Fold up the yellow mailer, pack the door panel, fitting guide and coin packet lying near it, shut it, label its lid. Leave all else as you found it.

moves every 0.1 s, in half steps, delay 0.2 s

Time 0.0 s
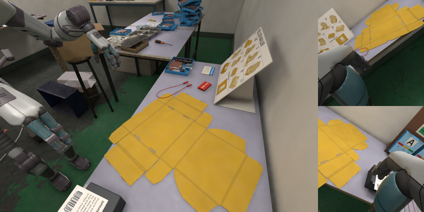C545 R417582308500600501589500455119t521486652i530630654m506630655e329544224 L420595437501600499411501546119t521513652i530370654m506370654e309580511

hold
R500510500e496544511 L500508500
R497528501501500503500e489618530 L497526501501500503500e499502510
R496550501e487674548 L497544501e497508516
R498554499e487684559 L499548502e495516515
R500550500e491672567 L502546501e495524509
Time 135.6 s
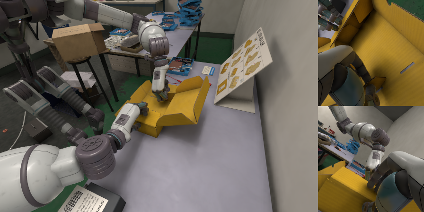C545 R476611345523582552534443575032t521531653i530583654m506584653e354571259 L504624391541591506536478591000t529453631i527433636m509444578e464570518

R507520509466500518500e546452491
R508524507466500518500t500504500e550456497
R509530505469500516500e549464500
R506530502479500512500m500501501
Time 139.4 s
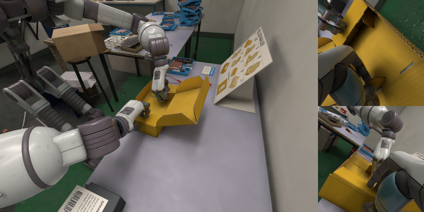C545 R476613344517592536538461584038t521530653i530587655m506589654e358564257 L504624391541591506536478591000t529453631i527433636m509444578e463570518

R504498501m500498500
hold
hold
Rm500501500
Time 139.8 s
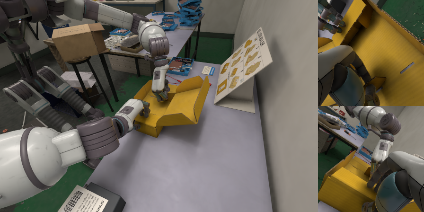C545 R476611345517591537538459583035t521530653i530585655m506585655e358564257 L504624391541591506536478591000t529453631i527433636m509444578e463570518

hold
hold
R506510502491500507500t500502500i500499500m500499500
R506516506479500512500e535470497
R508522507474500514500e543464498
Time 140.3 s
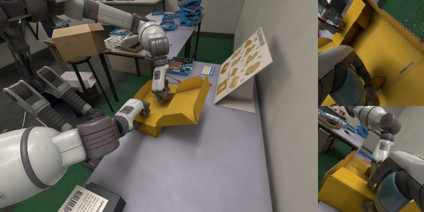C545 R476612345517592536538460583035t521530653i530585655m506585655e358564257 L504624391541591506536478591000t529453631i527433636m509444578e463570518

R506528506474500514500
R506524502483500511500
R503524499492500506500
R501524496m500501503
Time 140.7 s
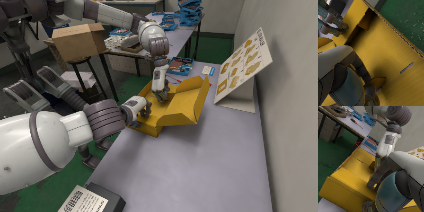C545 R477613346510597521540477589033t522530654i530584655m506583652e366557257 L504624391541591506536478591000t529453631i527433636m509444578e464570518

hold
Rt500502500m500502504 L505504498500500500500
Rt500502499
Rt500503499
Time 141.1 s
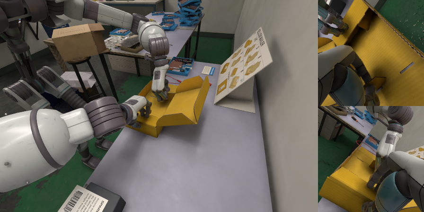C545 R477613346511597520540477589033t522530654i530585655m506583653e366557257 L504624391541591506536478591000t529453631i527433636m509444578e464570518

Rm500503504
Rt499503499m500503504 L503504499500500500500
hold
R501526498m499503505 L503504499
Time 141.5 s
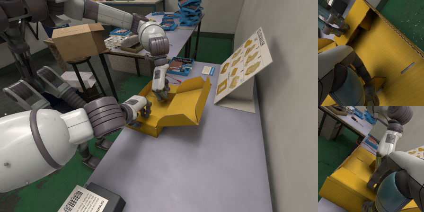C545 R477612346511597521540477589032t522531653i530584655m506583653e366557257 L505624391542591504535480591000t528453632i527433636m509444578e463570519

hold
Rm499504504 L503502499500500500500
Rt500503500m499505504
L503504499
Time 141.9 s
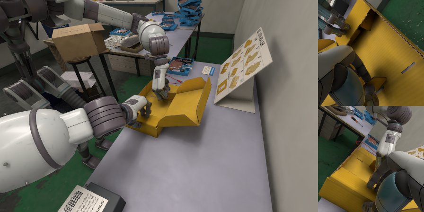C545 R477612346511597521540477589032t521531653i530584655m506583655e366557257 L505623391542591503535481592000t528452632i527433636m509444578e463570519

hold
Rm499505503
Rt501502500 Lt500489495i503512493
Lt500499499i500501499
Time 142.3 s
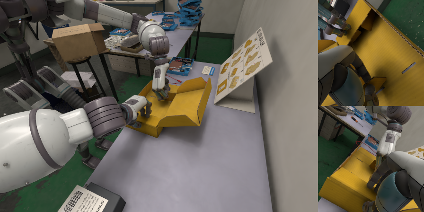C545 R477612346511597521540477589031t521532653i530584655m506584655e366557257 L505623391542591502535482592000t527452632i527433636m509444578e462570520

Rm500504503 Lt499500500i498500500
Rt501501500m500504503 Lt499500499i497500499
Lt500501500i499499500
Lt500501500
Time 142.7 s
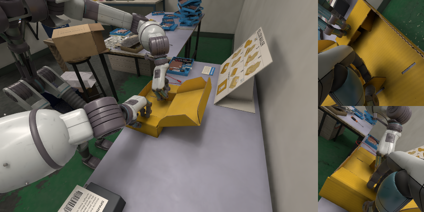C545 R477612346511597521540477589032t521533653i530584655m506585655e366557257 L505623391542591503535481592000t527454632i528432637m509444578e463570520

Lt500504500i498495499
Rt501500500 Lt499507501i499492499m500501506
Rm500502502 Lt498506501i499494499m500502509
Lt498502501i500498500m500501510
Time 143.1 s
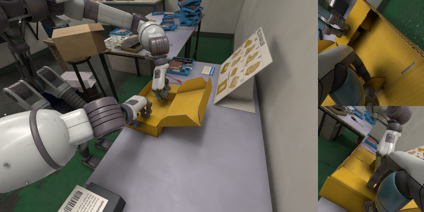C545 R477612346511597521540477589032t521533653i530584655m506586655e366557257 L505624391542591503535481592000t527457632i527429636m509444579e463570519

Lt498499500m500500507
Rm500501502 Lt499497500m500500505
Lm500500503
Rt500499500
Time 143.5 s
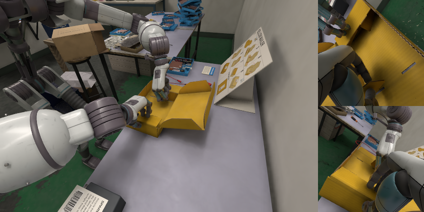C545 R477612346511597521540477589032t522532653i530584655m506586655e366557257 L505624391542591503535481592004t525460633i527425636m509446590e463570519

Rm500500502
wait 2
L503504499
Rm500499503
hold
Rm500499502
Rm500499502
L503500499
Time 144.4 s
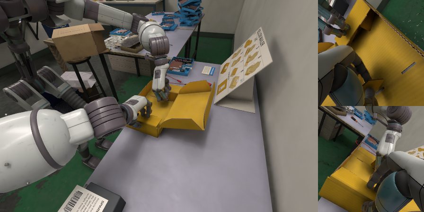C545 R477612346511597521540477589033t522531653i530584655m506585655e366557257 L505624391542591503535481592002t524458633i527425636m509446592e463571519

L502472501
L501442503i500502500
L494422500499500502500t499496500i500504500
Rt500501500 L480428497499498504500t500497499i501504498
L450458493495496509500t500501500i500501500
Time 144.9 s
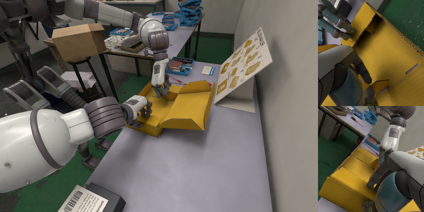C545 R477612346511597521540476589033t522531653i530584655m506585655e366557257 L504616392542591503535481592002t524458633i527426636m509446592e463568520

Rm500499501 L420492491492494512500t500499500i500501500
L401514491491494514500t501495498i501505498m500500499e482516521
Rm500498501 L397518491490496516500t500500501i500501500m500500501e480516520
L396518489490496516500t500500501i500501500
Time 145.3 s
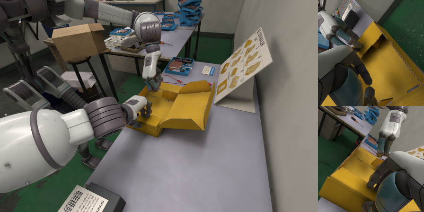C545 R477612346511597521540476589033t522531653i530584655m506585655e366557257 L491608390537593500533487593000t524456633i527429635m509446592e463567522

Rt499501500 L398518489488494515500i499498501
L396518489488494515500
L401518491490496516500
L434512494494498511500
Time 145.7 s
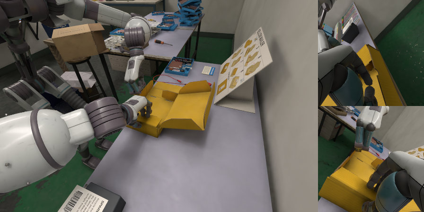C545 R477613346511597521540477589033t521531653i530584655m506585654e366557257 L466612387526596493530499595000t524455633i527430635m509446593e457573527

hold
L501502498499500502500
hold
R503502499500500500500m500498502
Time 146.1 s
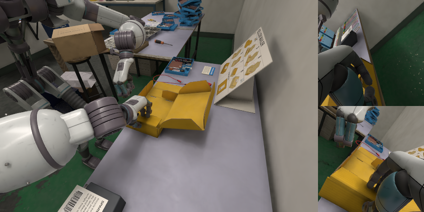C545 R477613346511597521540477589033t521531653i530584655m506585654e366557257 L457613386522597490529503596000t524455633i527429635m509446593e455575527

Rt500501499
hold
Rt500502499
Rm500499500
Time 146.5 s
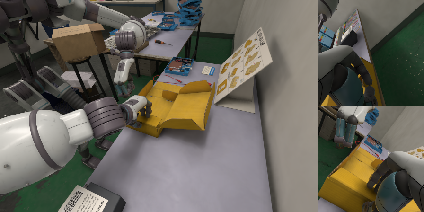C545 R477612346512597521540476588032t521531653i530584655m506584656e366557257 L458613386522597490529503596000t524455633i527429635m509446593e455575527

R500500500500500500500 L500502500
Rm500499499
Rt500502500m500500499
hold
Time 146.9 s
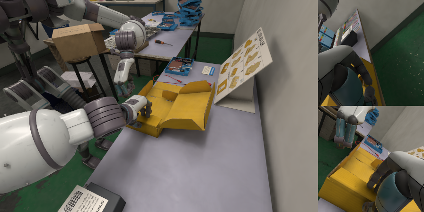C545 R477612346512597521540476588032t521531653i530584655m506583656e366557257 L458613386522597490529503596000t524455633i527429635m509446593e455575527

Rt501501500i500501499m500501499 L500504500
L503526497
Ri500501500m500501499 L507550492498498499500
Rt500501500m500501500 L512552489
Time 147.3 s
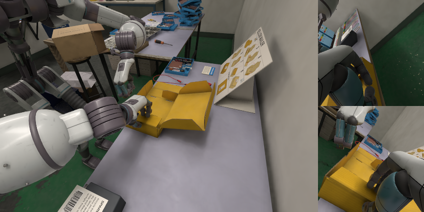C545 R477612346512597521540476588033t521531653i530585654m506585654e365557257 L458615386522597490529503596000t524455633i527429635m509446593e454576527

L516538491
L520520490
R500504500t500499500i500502500m500503501 L523508489
R498516495503500503500t500498500 L518510491i500499501
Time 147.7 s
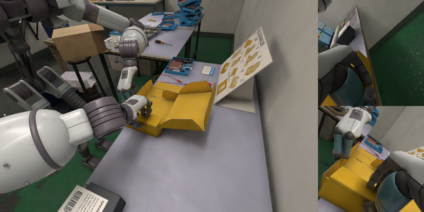C545 R477612346512597521540476588034t521531653i530586655m506585654e365557257 L460622384522597489528504596000t524455633i527430635m509446592e453579526

R493528489509500503500i500501500
R493526485515498499500 L504510499m499499501
R493514485518498496500t500501500i500499500m500501500
R496502492517500495500t500503500i500498500m500499500 Li499498501
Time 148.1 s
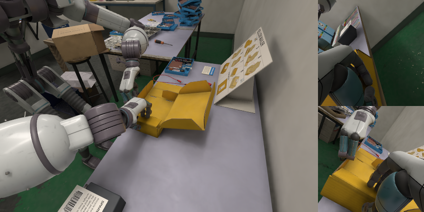C545 R476615345511596525540472587038t521529653i530587655m506589655e364559257 L463622382522597489529505596000t524455633i528430635m509446592e454580525

R501496498512502496500t501507499i500496499m500496499
R502494501 Lm500500502
Rt500498500i500499500
Rm500497500
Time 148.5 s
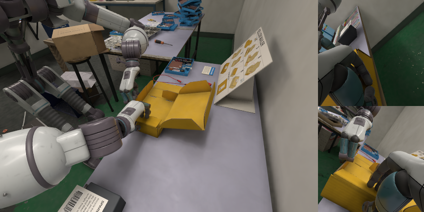C545 R476614345514592535539462584032t522534653i530585654m506588655e359564257 L463622383522597489528505596000t524455633i527430635m508445592e454580525

Rt499496501m500496500 Li499497502m500500502
hold
Rm500496499
Rt500502500i500499500m500497499
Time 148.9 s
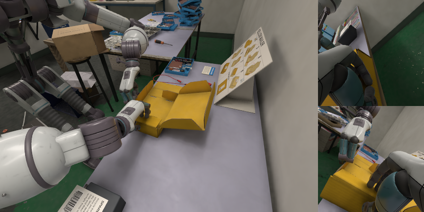C545 R476613345514592535539462584036t521530653i530585654m506588655e359564257 L463622383522597489529505596000t524455633i527430636m509446593e454580525

R504506501492498506500t500504499
R505510504481498510500t501507499i500497500m500496499
R508510507474500512500i500497499e543462498 Li499497501
R506510506473500512500t500498500i500500501m500498500
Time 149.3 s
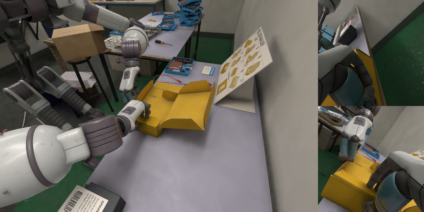C545 R476614345511595530539468586031t521534653i530584655m505586654e362562257 L463622383522597489529505596000t524455633i527429636m509446593e454580525

R505506504482500509500i500501500m500498500 Li499497500
Rt499496500
Ri500501500
Rt500500501
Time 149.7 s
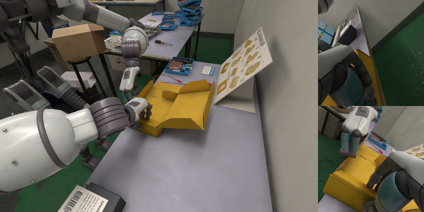C545 R477615346506598518540481590032t521532653i530584654m505585654e368557258 L463622383522597489529505596000t524455633i527429635m509446593e454580525

R501506498497500501500t500501500i500499500m501500500
R502512501492500504500t500504500i500495500 Lm499500502
R503520503487500508500t500506500i500494500
R503524503483500511500i500500499m500501501
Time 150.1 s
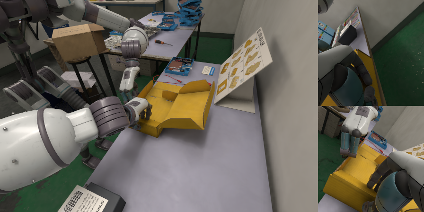C545 R477615346506598517540482590032t521532653i530584655m506585654e368557257 L463622383522597489529505596000t524455633i527429635m509446593e454580525

R503528503484500509500t500504499i500496499m499499500
R501534498485500507500t501505498
R498538495487500508500 Li499498502
R496542492487500508500m500498500 Lm500500501
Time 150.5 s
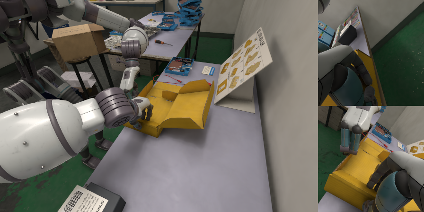C545 R477617347502600507541493591030t521533653i530583654m506586654e373555259 L463622383522597489528505596000t524455633i527429635m508446593e454580525

R497548490489500507500
R496550488489500507500 Li499498501
R495552485
Li499499500
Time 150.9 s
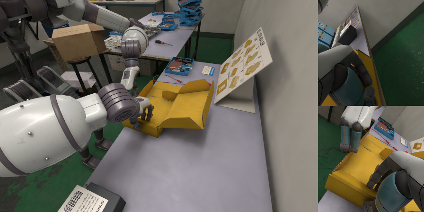C545 R477618346500600502541498591031t521533653i530583654m506586654e376554260 L462622383522597489528505596000t524455633i527429636m508446593e454580525

hold
hold
R493534485504500501500t500504499 Li499499500
R493518483514500496500t500501500i500498500m500499501e469510491
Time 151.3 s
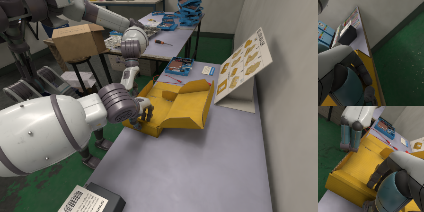C545 R477618346500600502541498591031t521534653i530584654m506587654e376554260 L462622383522597489528505596000t524455633i527429636m508446593e454580525

R493508483522500493500t500496501i500501500m500499501 Lm500501500
R495498485524500492500t500494501i500502500m500499500 Li499499500
R496488492526500488500 L499508502
R496486494526500486500t500499500i500498499m500498499 L497506503m500500501
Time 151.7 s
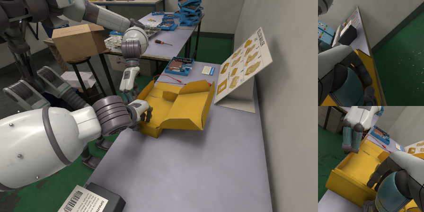C545 R476618344505598517541482590036t521531653i530587655m505588655e368557257 L463622382522597489529505596000t524455633i527429635m509446593e454580525

R499488497526500488500m501496499 L497504503
R501488498522500491500i500497499 L497504503
R503492499m500497500
Rt500503499m500499499
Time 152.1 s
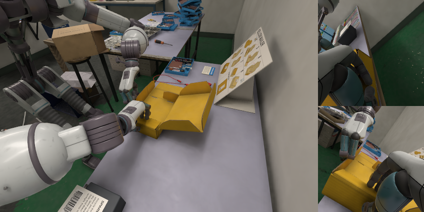C545 R476614344513594532539466586036t521530653i530586654m506587654e361562257 L462622383522597489528504596000t524455633i527429635m509446593e454580525

Rt500507499i500498500 Li500501500
hold
Ri500499500m500498500
Rt501505499i500499500
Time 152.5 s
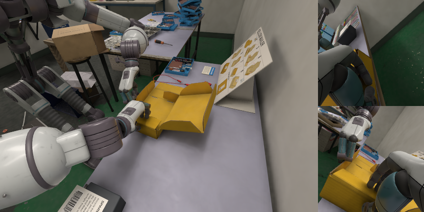C545 R476614344514593535538462584034t521531653i530584654m506587654e360563257 L462622383522597489528504596000t524455633i527429636m509446593e454580525

Ri500498500m500497500
Rm500498500 Lm500499500
Rt500503500i500499500
Ri500501500
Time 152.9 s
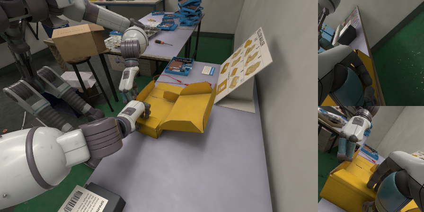C545 R476614344514593535538462584033t521532653i530583654m506586654e360563257 L462622383522597489528504596000t524455633i527429635m509446593e454580525

R499502502t500502500m500499500
R497502503
Rt501501500i500501500
R499502502
hold
Ri500501500 Lm499500501
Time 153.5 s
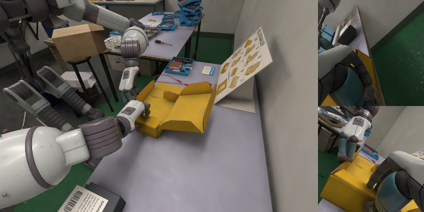C545 R476613345514593535538462584034t521531653i530585654m506586655e360563257 L462622383522597489528504596000t524455633i527429635m509445592e454580525

R502504501495502502500t501505499i500499500
R501508503484504509500t501506498i500497499m500498499e521470495
R502510505474504512500t501506499
R504510506472504513500i500498500 Lm500500502
R504514506474502512500
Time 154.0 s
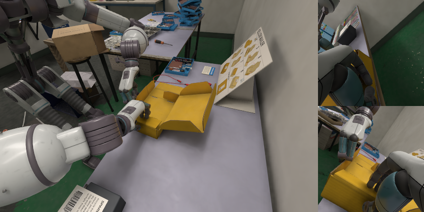C545 R476614345511595528541470586031t521534653i530584654m506586654e363559257 L462622383522597489528504596000t524455633i527429635m508446593e453580525

R505516504479502512500m500498500
R503520503481500510500 Lm501500501
R503526503484500509500
R502528501487500506500
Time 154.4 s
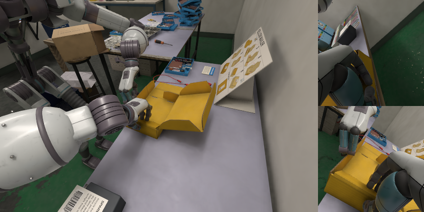C545 R476616345505599513544486589028t521535653i530582654m506585654e369555257 L462622383522597489528504596000t524455633i527429635m508446593e453580525

hold
R499522497
hold
Lm499499500
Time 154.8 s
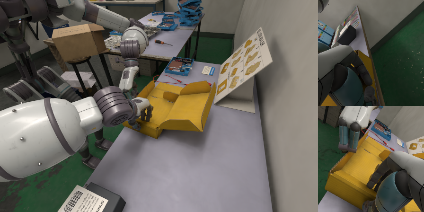C545 R476617346502600505544494590030t522533653i530583654m506585653e373553258 L462622383522597489528504596000t524455633i527429635m509446594e453580525

R499518496501500503500 L499488502t500503500i500496500
R498510493506500500500t500502500i500500501m500499501e489502496 L493462508t500507500i499493500
R497504490511500498500t500499500i500502501e479504493 L503440510504502499500t500510500i499490500
R495496490515500495500t500498500 L529434513512508496500t500510501i499491500
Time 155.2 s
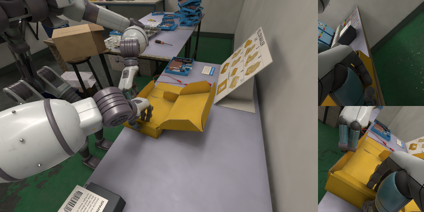C545 R476617346502600508544492590031t522533653i530583654m506586654e372553258 L461619384522597490528504596002t524458634i527426635m508445594e454578526

R496494492512500496500t500498500 L557442512517512493500t500506500i499494500m500501499
L577454510519512494500
Ri500501500 L590470509517508493500
L601486508515504493500e529468472
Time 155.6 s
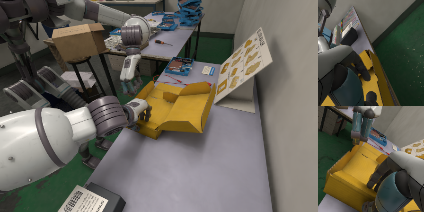C545 R476616344505599516543484589034t521531653i530584655m506586655e368555257 L471607387525597497535493594015t524467634i526417635m508446593e461570523

L604496505513502492500e526474473
Rm499498500 L605500503513502492500e523480470
Ri500499500 L599506503512502491500e521486469
L592508503512502491500
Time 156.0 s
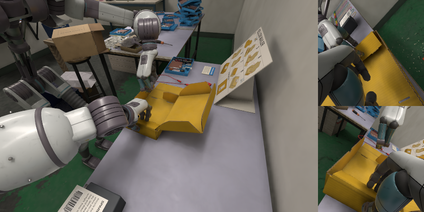C545 R476616345505599515543484589035t521530653i530585655m506585655e368555257 L489605389530595505536484592015t524467633i525417635m508446593e465566519

Rt500502500 L569524503509500493500
L538540501
Rm501498499 L512546502501500498500
hold
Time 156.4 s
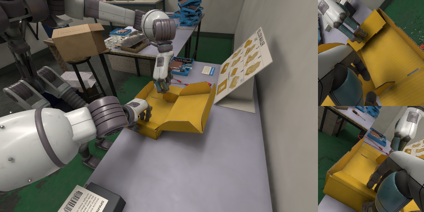C545 R476616345505599515543484589034t521530653i530584655m505585655e368555257 L507608390534593511536476590015t524467633i525417635m508446593e469564513

Rt500502499
hold
Rt499503500 L500502500
Rt499503500 L500502500
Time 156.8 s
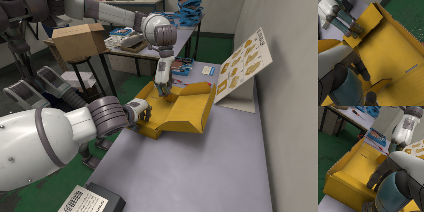C545 R476616345505599515543484589034t521530653i530584655m506585654e368555257 L507613390534593511537476590015t524467633i525417635m508446593e469566512

hold
L497500501
hold
Rt500503499
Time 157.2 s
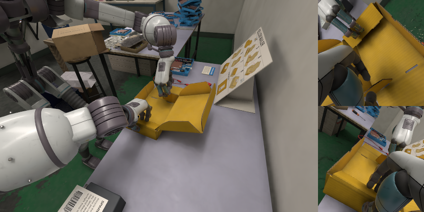C545 R476616344505599515543484589033t521531654i530584655m506585654e368555257 L507613390534593511536476590015t524467633i525417635m508446593e468566513

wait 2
R498502495500502500500 L500514500t500496500i501504500
R496500492 L499528497t500495500i501505500
R496500492t500503500 L497536497i501505500
L498534495501500498500i500504500
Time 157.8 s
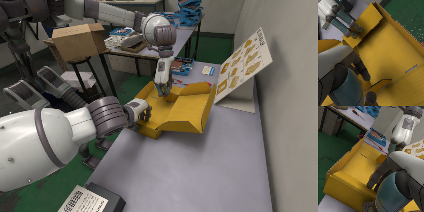C545 R476616344505599516544484588033t521531653i530584655m506585654e367555256 L507615390534593511536476590012t524465633i526419636m508446593e468567513

L498534495i500503500
L497532497t500499500
L498522499t500498500
L500510500t500499499i500503499
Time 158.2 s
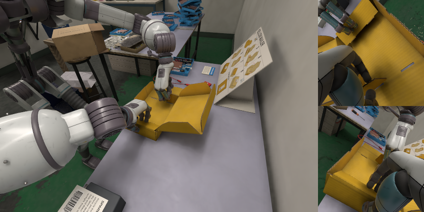C545 R475616343506599516544484588033t521532653i530584655m506585654e366555256 L507621389535593512536475590007t524462633i526423636m508446592e467570512

Lt500499500i500501500
Lt500498499i500502499
Lt501491496i502508496m500500497
Rm499497500 Lt499498500i500503500m500500501
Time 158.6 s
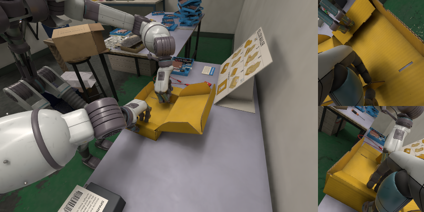C545 R475616343505599516544484588033t521532653i530584655m506585654e366555256 L506624389535593512536475590004t524460633i527425635m508446592e467571512

Lt499502501i500503501
Li500502502
Rt501502499 Li500504501
Li500504500
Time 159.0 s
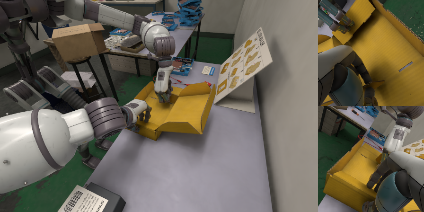C545 R475616343505599516544484588033t521532653i530584655m505585655e366555256 L506624389535593512536475590000t524458633i527430635m508446593e467571512

Rm501498499 Lt501492498i501505497m500499498
Lt502483493i502512492m500500496
Lt500498500i500501500m500499500
Lt501493497i502509496m500500499
